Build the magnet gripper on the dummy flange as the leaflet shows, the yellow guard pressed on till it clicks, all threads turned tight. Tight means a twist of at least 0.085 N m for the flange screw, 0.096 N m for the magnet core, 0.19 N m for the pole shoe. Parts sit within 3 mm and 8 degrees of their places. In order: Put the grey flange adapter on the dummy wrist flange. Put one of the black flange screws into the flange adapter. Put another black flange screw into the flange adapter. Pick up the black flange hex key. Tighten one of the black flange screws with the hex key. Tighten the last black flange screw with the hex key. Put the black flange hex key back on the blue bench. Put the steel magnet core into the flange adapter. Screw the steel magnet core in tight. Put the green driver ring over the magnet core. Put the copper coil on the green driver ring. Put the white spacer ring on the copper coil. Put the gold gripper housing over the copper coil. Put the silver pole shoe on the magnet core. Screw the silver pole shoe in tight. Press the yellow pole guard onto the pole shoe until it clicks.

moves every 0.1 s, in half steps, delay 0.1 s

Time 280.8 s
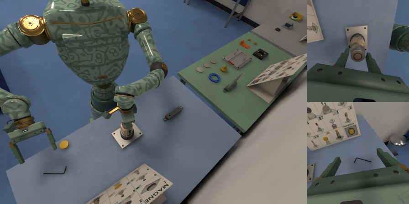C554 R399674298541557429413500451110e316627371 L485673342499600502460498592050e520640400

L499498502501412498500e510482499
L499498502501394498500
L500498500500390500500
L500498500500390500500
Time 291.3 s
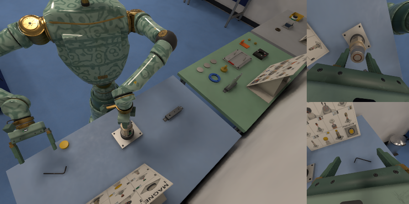C554 R399674298540557429413500451110e316627371 L485674342499600502499498600050e522596399

L502498501498500499460
L500498500498500499460
L499500502500500500464
hold
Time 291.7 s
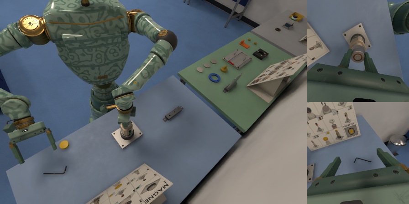C554 R399674298540557429413500451110e316627371 L485673342499600501499499600036e522596399

L501500503500526500500
L499500502500570500500
L499500502500600500500
L499500502501610503500
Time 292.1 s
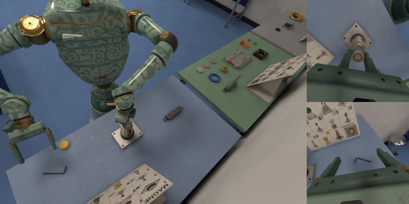C554 R399674297540557429413500451110e316627371 L485674342499600501543499590036e524600399

L499500502501610503500
L499500502500610500500
L499500502500610500500
L500498500501610503500
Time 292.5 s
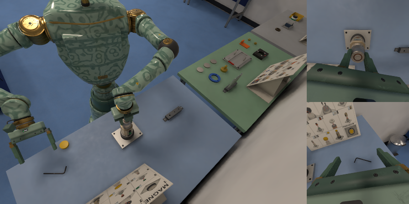C554 R399674297541557429413500451110e316627371 L485674342499600501596500528036e526607399

L499498502501610503500
L499498502499610502500
L499498502501610503500
L497498501502610501500
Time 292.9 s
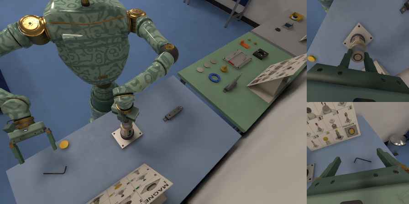C554 R399674297540557429413500451110e316627371 L485674342499600502584501446036e527614399

L497498501499608502500
L499498502501610503500
L499498502502610501500
L499498502500610500500
